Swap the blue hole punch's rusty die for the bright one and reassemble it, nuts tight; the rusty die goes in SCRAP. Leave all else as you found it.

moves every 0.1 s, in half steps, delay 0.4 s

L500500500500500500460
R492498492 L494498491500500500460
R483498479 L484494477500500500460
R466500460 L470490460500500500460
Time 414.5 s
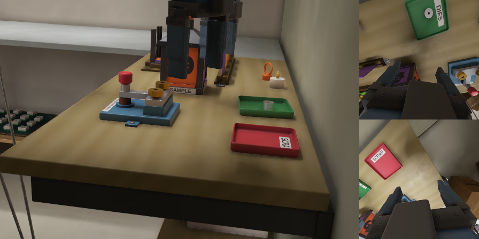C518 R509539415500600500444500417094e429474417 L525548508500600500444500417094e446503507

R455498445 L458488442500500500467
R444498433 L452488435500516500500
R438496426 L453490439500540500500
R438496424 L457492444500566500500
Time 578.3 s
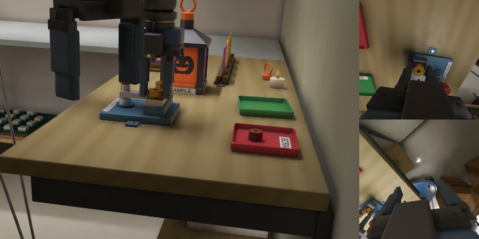C518 R479538377500600500444500417094e404494402 L492561461500600500400500508037e424507504

hold
hold
hold
hold
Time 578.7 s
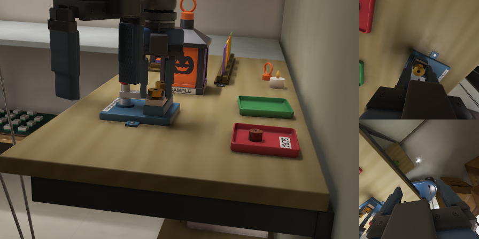C518 R479538377500600500444500417094e404494402 L492561461500600500401500489037e424507504

hold
L498500500500500500492
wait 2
L500500500500546500500
L500500500500592500500
L500500500500606500500
L500500500500608500500
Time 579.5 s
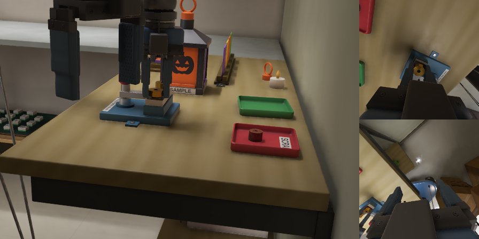C518 R479538377500600500444500417094e404494402 L492561461500600500401500490029e424507504

L500500500500610500500
L500500500500482500500
hold
hold
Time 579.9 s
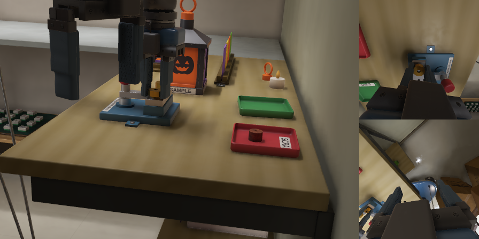C518 R479538377500600500444500417094e404494402 L492561461500600500410500543029e424507504

hold
hold
L500500500500518500500
L500500500500538500500
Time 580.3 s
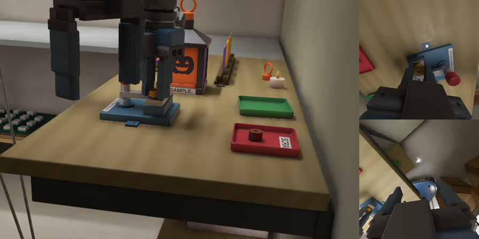C518 R479538377500600500444500417094e404494402 L492561461500600500417500556028e424507504

L500500500500546500500
L500500500500544500514
L500500500500530500500
hold
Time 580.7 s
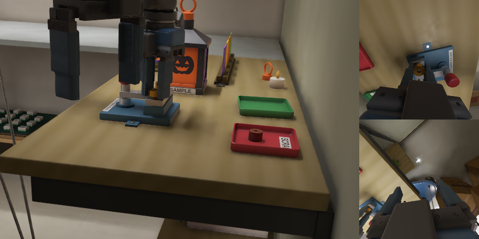C518 R479538377500600500444500417094e404494402 L492561461500600500419500558028e424507504

hold
hold
hold
hold
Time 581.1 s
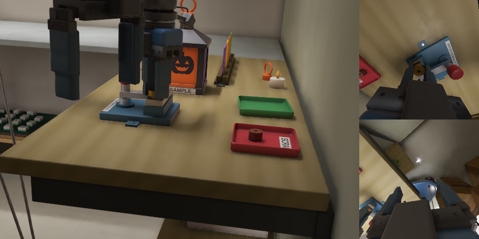C518 R479538377500600500444500417094e404494402 L492561461500600500437500578029e424507504

hold
L500480500
L499460496500500500518
L492444481500498500500
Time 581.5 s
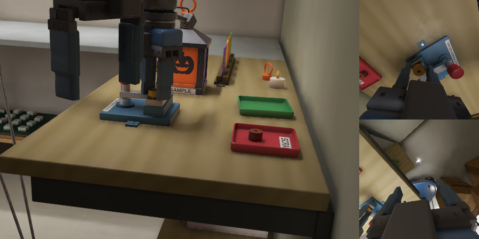C518 R479538377500600500444500417094e404494402 L492561461500600500439500579042e424507504

L482436465500496500500
L473446447500494500500
L469464437500494500500
L476478448500496500500
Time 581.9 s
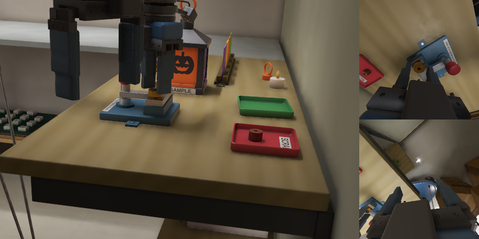C518 R479538377500600500444500417094e404494402 L492557461500600500439500579042e425507503

L484486465
L492494483498498502500
L497498497
hold
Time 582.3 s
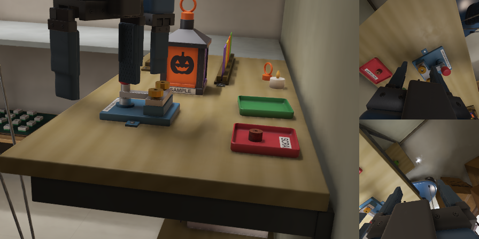C518 R479538377500600500444500417094e404494402 L486546450500600500436500577060e427507500

hold
hold
hold
hold
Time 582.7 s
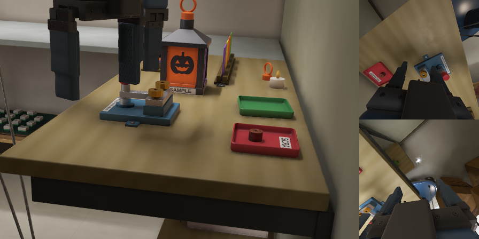C518 R479538377500600500444500417094e404494402 L484544445500600499435500576060e428507498

L500500500
hold
L500500500
hold
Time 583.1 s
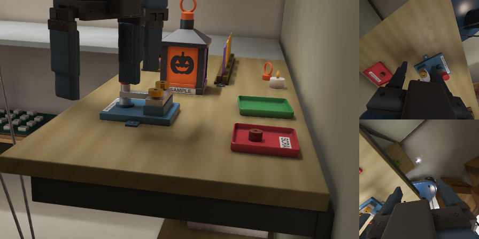C518 R479538377500600500444500417094e404494402 L484544445500600499435500576060e428507498

hold
hold
hold
hold
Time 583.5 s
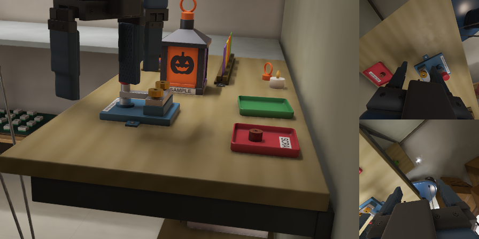C518 R479538377500600500444500417094e404494402 L484544445500600499435500576060e428507498

done
